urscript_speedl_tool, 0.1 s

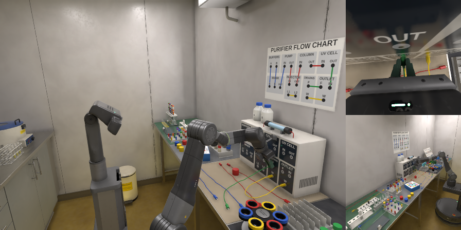R 525 564 1050, 48 87 12, 25 0 -97, 13. Base. Camera 683, -1 23 97, 100 4 0

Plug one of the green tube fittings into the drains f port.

speedl(in_tool([-0.005, -0.001, -0.005, 0.00, 0.00, 0.00]), a=5)
rq_move(202)
set_base([0.003, 0.000, 0.00])
